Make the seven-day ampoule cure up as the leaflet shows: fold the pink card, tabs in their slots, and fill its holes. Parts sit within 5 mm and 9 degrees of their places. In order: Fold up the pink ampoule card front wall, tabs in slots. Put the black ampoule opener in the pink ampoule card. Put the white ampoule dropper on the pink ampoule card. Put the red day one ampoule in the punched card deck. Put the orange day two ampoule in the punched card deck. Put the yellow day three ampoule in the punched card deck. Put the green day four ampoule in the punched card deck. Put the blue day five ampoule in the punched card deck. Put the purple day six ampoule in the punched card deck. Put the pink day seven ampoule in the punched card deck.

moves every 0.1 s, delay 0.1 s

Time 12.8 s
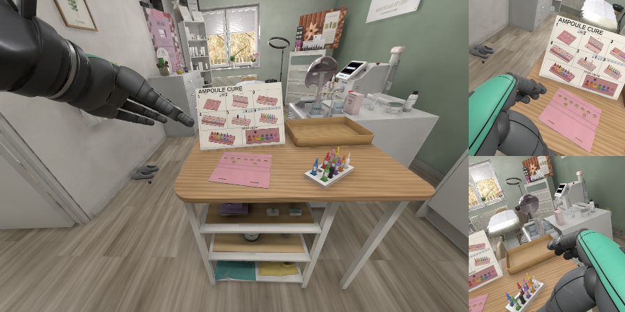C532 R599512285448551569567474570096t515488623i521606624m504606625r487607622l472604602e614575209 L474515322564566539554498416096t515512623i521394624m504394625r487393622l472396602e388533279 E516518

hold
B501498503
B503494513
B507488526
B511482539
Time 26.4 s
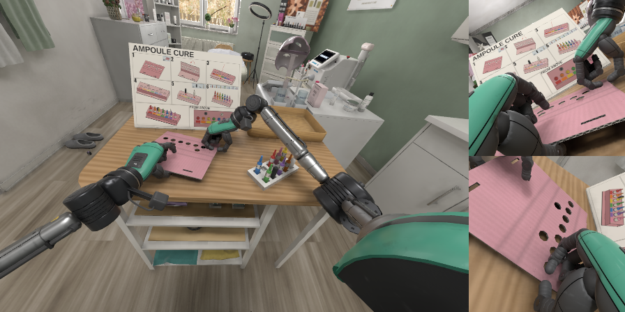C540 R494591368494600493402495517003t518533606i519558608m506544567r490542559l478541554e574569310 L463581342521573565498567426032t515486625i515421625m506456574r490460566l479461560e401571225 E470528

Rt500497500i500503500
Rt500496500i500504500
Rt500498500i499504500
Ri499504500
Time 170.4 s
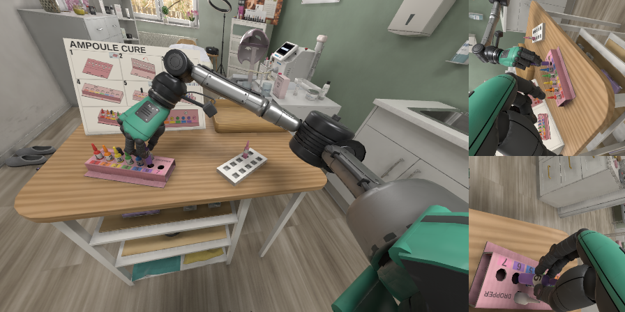C540 R452569335469592522457507410008t515534625i524557626m506557625r490543556l478542551e551539324 L380542285488577563402500482061t515505624i515401626m506456574r490460566l479461560e386525178 E470528

R501506501
R501507501
R500506500
R500506500
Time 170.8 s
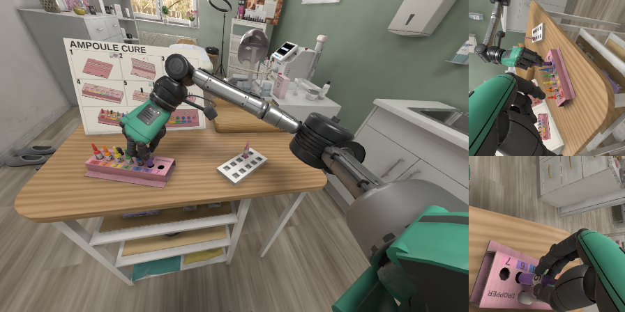C540 R452571335469592522457507410008t515534625i524557626m506557626r490543556l478542551e552540324 L380542285488577563402500482061t515505624i515401626m506456574r490460566l479461560e386525178 E470528

R500507499
R501509500
R501511500
R500511500500500501500e503502500
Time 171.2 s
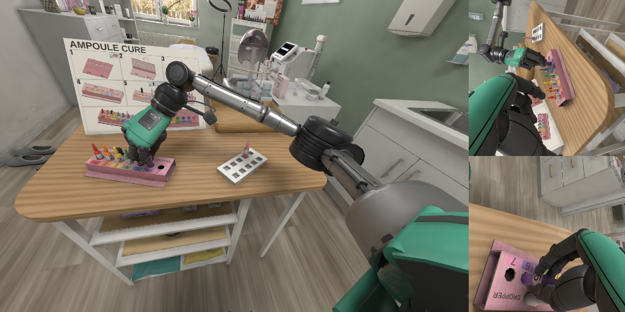C540 R452575335469592522457507410008t515534625i524557626m506557626r490543556l478542551e552542324 L380542285488577563402500482061t515505624i515401626m506456574r490460566l479461560e386525178 E470528

R500511500
R500508500
R500505500
hold
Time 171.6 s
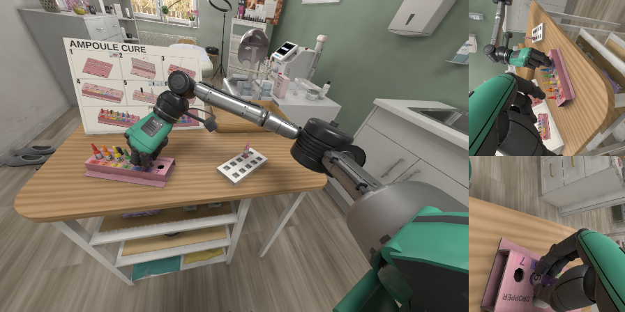C540 R452579335468592522457507410008t515534625i524557626m506557626r490543556l478542551e553543323 L380542285488577563402500482061t515505624i515401626m506456574r490460566l479461560e386525178 E470528

hold
hold
hold
hold
hold
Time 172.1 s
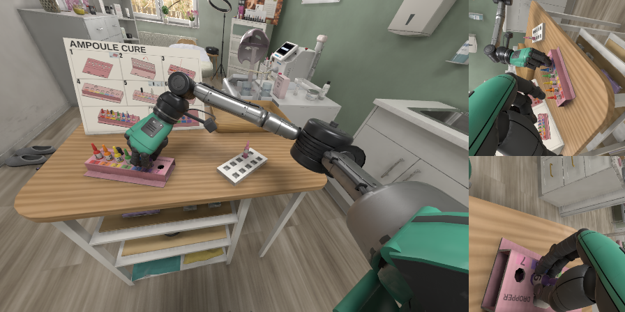C540 R452579335468592522457507410008t515534625i524557626m506557626r490543556l478542551e553543323 L380542285488577563402500482061t515505624i515401626m506456574r490460566l479461560e386525178 E470528

hold
hold
hold
hold
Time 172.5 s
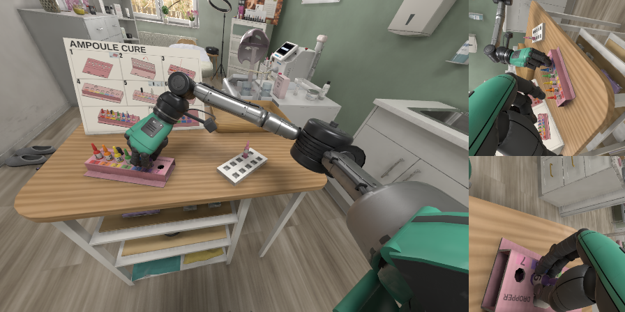C540 R452579335468592522457507410008t515534625i524557626m506557626r490543556l478542551e553543323 L380542285488577563402500482061t515505624i515401626m506456574r490460566l479461560e386525178 E470528

hold
hold
hold
hold
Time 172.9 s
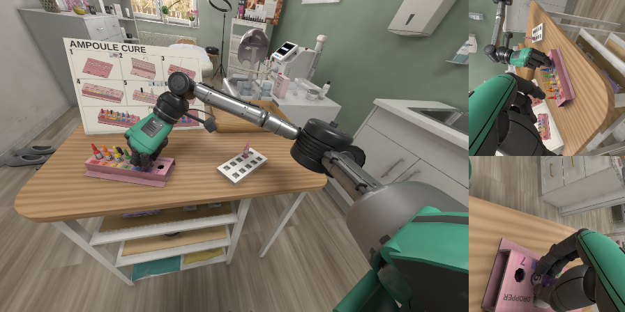C540 R452579335468592522457507410008t515534625i524557626m506557626r490543556l478542551e553543323 L380542285488577563402500482061t515505624i515401626m506456574r490460566l479461560e386525178 E470528

hold
hold
hold
hold
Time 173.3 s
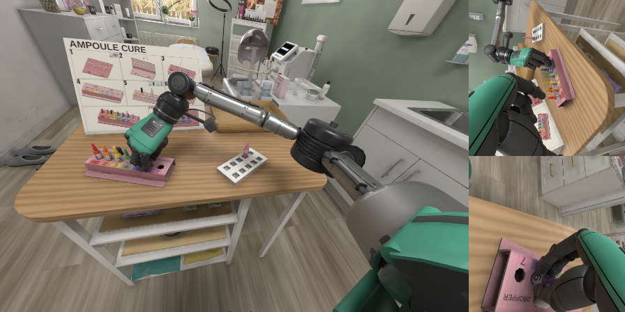C540 R452579335468592522457507410008t515534625i524557626m506557626r490543556l478542551e553543323 L380542285488577563402500482061t515505624i515401626m506456574r490460566l479461560e386525178 E470528

hold
hold
hold
hold
hold
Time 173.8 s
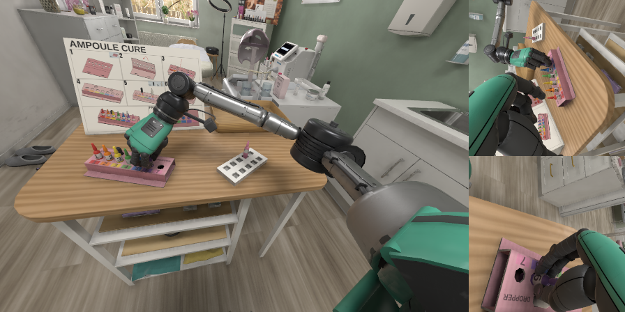C540 R452579335468592522457507410008t515534625i524557626m506557626r490543556l478542551e553543323 L380542285488577563402500482061t515505624i515401626m506456574r490460566l479461560e386525178 E470528

hold
hold
Rt502513496i499493498m500495497
Rt501506498i499497499m500498499
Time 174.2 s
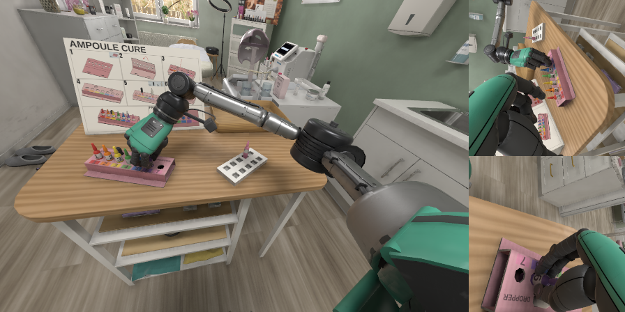C540 R452579335468592522457507410008t515534625i524557626m506557626r490543556l478542551e553543323 L380542285488577563402500482061t515505624i515401626m506456574r490460566l479461560e386525178 E470528

Rt500499500i499500500m500500501
Ri500501500m500501500
Rt500499500i500502500m500502500
Rt500498500i500503500
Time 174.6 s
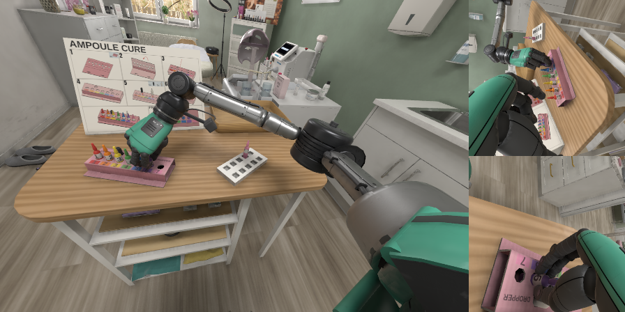C540 R452579335468592522457507410011t515532625i524558626m506558626r490543556l478542551e553543323 L380542285488577563402500482061t515505624i515401626m506456574r490460566l479461560e386525178 E470528

Rt500497500i500504500m500504500
Rt500494500i500509500m500507500r500500503l500499501
Rt500496499i500510499r500498506l501498505
Rr500499504l501498504
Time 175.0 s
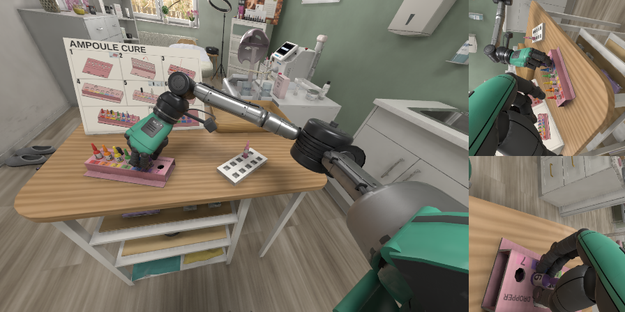C540 R452579335468592522457507410021t514528625i524564625m506564626r490543557l478541551e553543323 L380542285488577563402500482061t515505624i515401626m506456574r490460566l479461560e386525178 E470528

Rt501500500i500505500r500498505l501498506
R501494499i500499500r500499504
R501485499r500498503l500500504
R506473502500501500500i500497500r500500502l500500502
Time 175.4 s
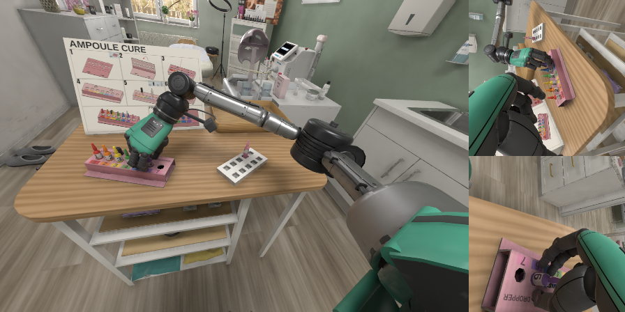C540 R452577335468592522457507410026t515527625i524569625m506566626r490541564l479539558e553542324 L380542285488577563402500482061t515505624i515401626m506456574r490460566l479461560e386525178 E470528

R515465505500503500500r500500502
R529469509501506500500
R541481513501509500500e539491497
R549492516501511500500e547495493
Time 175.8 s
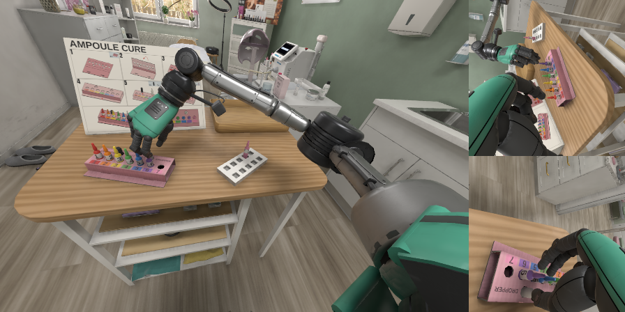C540 R460566338470592525452507413025t515527625i524567625m506566626r490541566l478539559e562538323 L380542285488577563402500482061t515505624i515401626m506456574r490460566l479461560e386525178 E470528

R551497517501511500500e549497489
R551500517501511500500e547499486
R551501517502511500500e545498483
R551501517502511500500e542497481
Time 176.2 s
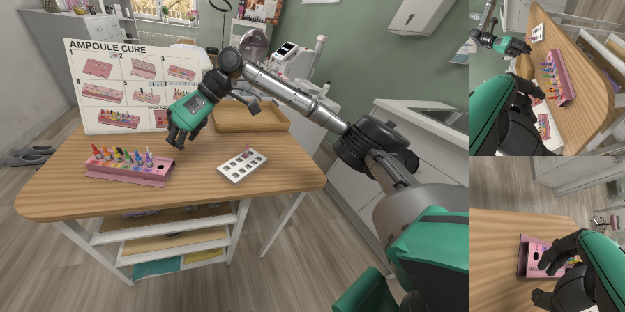C540 R481564345473591531438509422025t515527625i524567625m506566626r490541566l478539559e582537318 L380542285488577563402500482061t515505624i515401626m506456574r490460566l479461560e386525178 E470528

R551500517501511500500e540495479
R551500517501511500500
R551500517501511499500
R550500517501511499500
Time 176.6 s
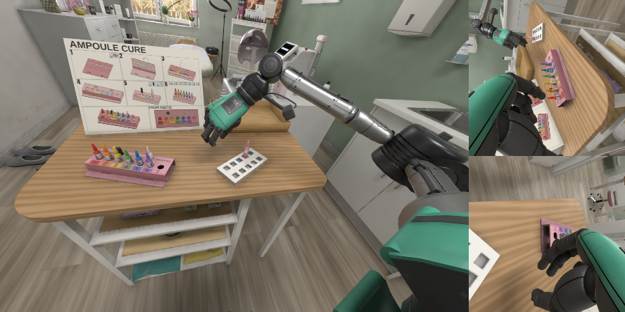C540 R502564353478590537427510433025t515527625i524567625m506566626r490541566l478539559e598535309 L380542285488577563402500482061t515505624i515401626m506456574r490460566l479461560e386525178 E470528

R549500516501510500500
R539503513501508500500
R525508509501506499500
R512509505
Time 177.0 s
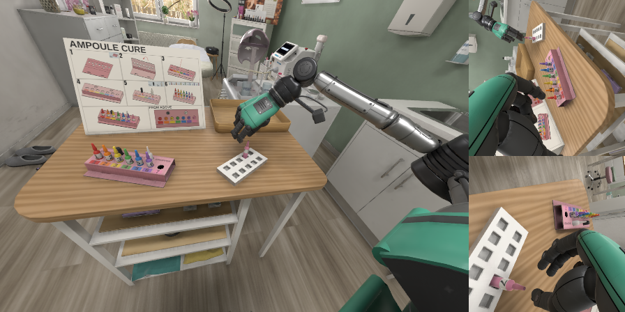C540 R520565359483590541419511443025t515527625i524567625m506566626r490541566l478539559e606533301 L380542285488577563402500482061t515505624i515401626m506456574r490460566l479461560e385525178 E470528

R504505502
hold
hold
R500501499
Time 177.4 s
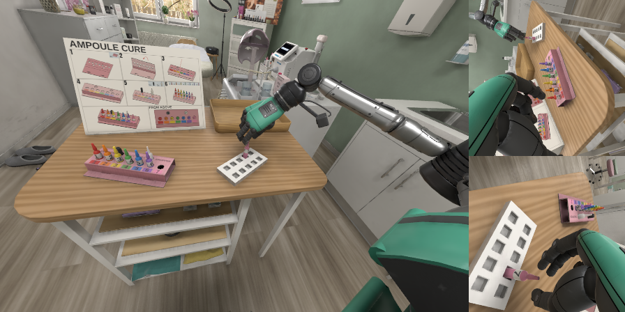C540 R522567360485590541418512444025t515527625i524567625m506566626r490541566l478539559e607533300 L380542285488577563402500482061t515505624i515401626m506456574r490460566l479461560e386525178 E470528

R500507500
R500514501
R499519501
R500521501
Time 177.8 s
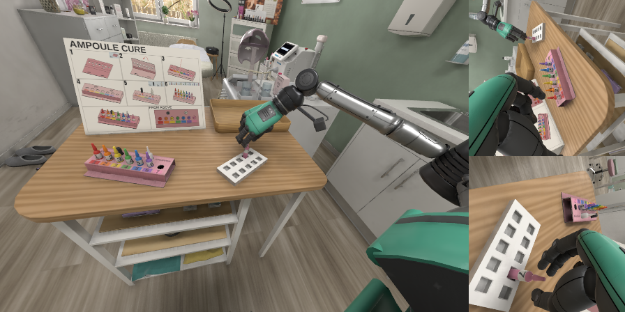C540 R522572360485590541418512444025t515527625i524567625m506566626r490541566l478539559e607533300 L380542285488577563402500482061t515505624i515401626m506456574r490460566l479461560e386525178 E470528

R500519500
R500514500
R500507499
hold
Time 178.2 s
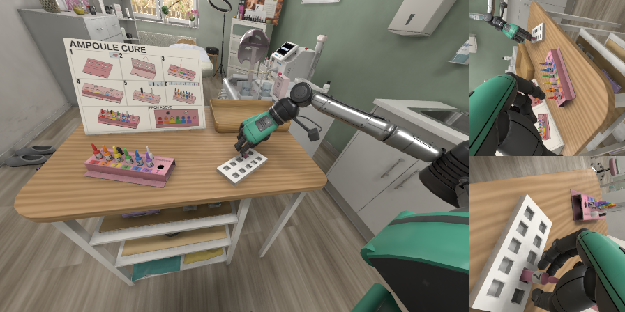C540 R522578360485590541418512444025t515527625i524567625m506566626r490541566l478539559e607534300 L380542285488577563402500482061t515505624i515401626m506456574r490460566l479461560e386525178 E470528

hold
Rt500504499i500499500m500496499
Rt500506499i500496500m500494499
Rt500506500
Ri500496500m500495500
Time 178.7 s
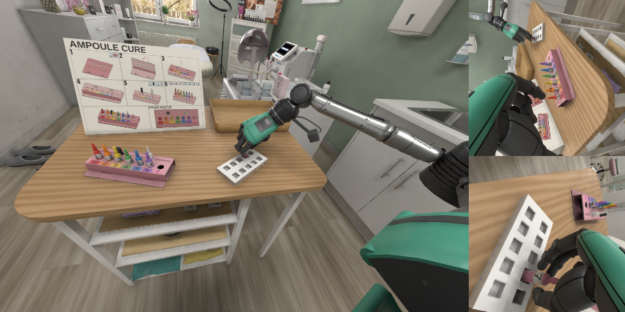C540 R522578360485590541418512444017t515531624i524564625m506562625r490541566l478539559e607534300 L380542285488577563402500482061t515505624i515401626m506456574r490460566l479461560e386525178 E470528

Rt500503500i500496500m500496500
R500500500t500505500i500496500m500496500
Rt499500500i500496500m500495500
Rt500503499i499500500m500499500
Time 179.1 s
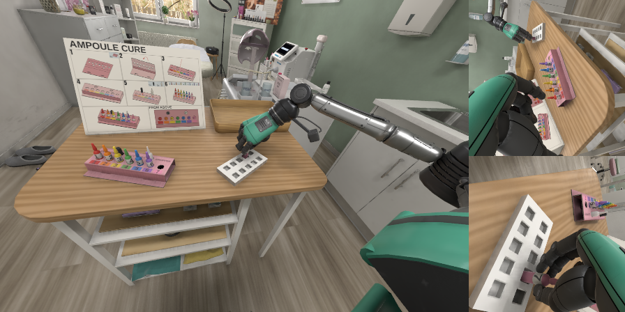C540 R522578360485590541418512444011t515533625i524561625m506558626r490541566l478539559e607534300 L380542285488577563402500482061t515505624i515401626m506456574r490460566l479461560e386525178 E470528

Rt500508497i499498499m500498498r500500498l501500499
Rt501513496i499497499m500497498r500500497l501500497
R500499500t500508498m500497498
R500492500r500500497l501500497
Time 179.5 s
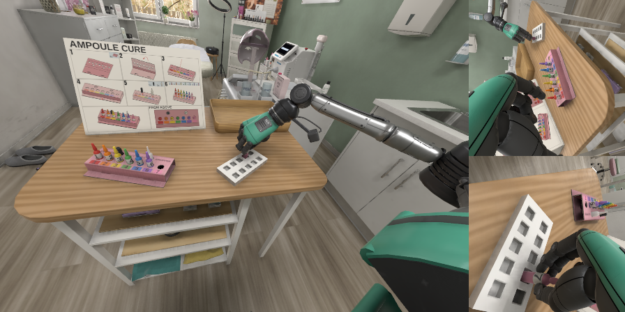C540 R522578360485590541418512444009t515535624i524561625m506558625r490540564l479539557e607534300 L380542285488577563402500482061t515505624i515401626m506456574r490460566l479461560e386525178 E470528

R500485500m500496498r500500497
R497476499500499501500l501501498
R492472496500497500500t501507498r500500497l500500498
R478475491500493500500
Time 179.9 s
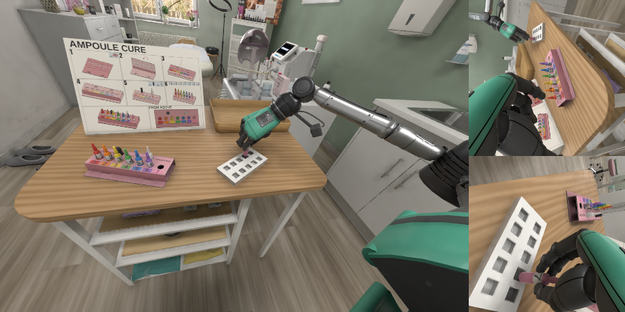C540 R521571360484590541418511443009t515535624i523561626m506558625r490540561l480539555e606534301 L380542285488577563402500482061t515505624i515401626m506456574r490460566l479461560e386525178 E470528

R463482485499489499500r500501497l500500498e480501520
R454491482498487499500
R451496481498486499500
R451500481498485500500r499501498l500501499
